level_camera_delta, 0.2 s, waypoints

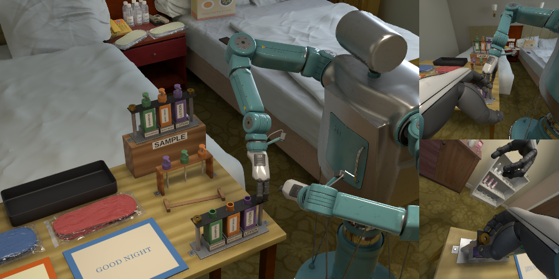R 149 1080 1279, -1 100 0, -1 0 -100, 33, tips 15 23 124, 24 70 125, 6 71 125. L 252 971 1131, 38 77 52, 80 1 -59, 58, tips 15 -10 124, 24 -83 125, 7 -83 125. Base. Camera 1220, -1 56 83, 100 1 0

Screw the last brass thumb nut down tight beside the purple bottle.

R500501500500500500498t500502500i500499500m500498500 L500500500500500500501t500500500i500500500m500500500 B500500500
